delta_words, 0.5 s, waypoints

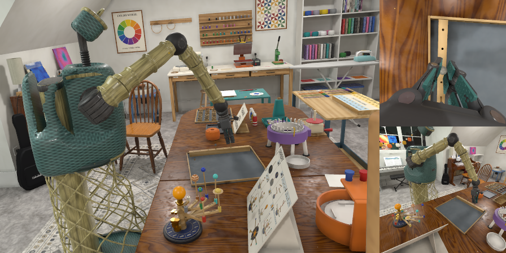R 199 712 1794, 21 98 -4, -18 0 -98, 14. Base. Camera 1560, -2 32 95, 100 8 0

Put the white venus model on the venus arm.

R up 32 near 1 ccw 1 close 14 B500500500
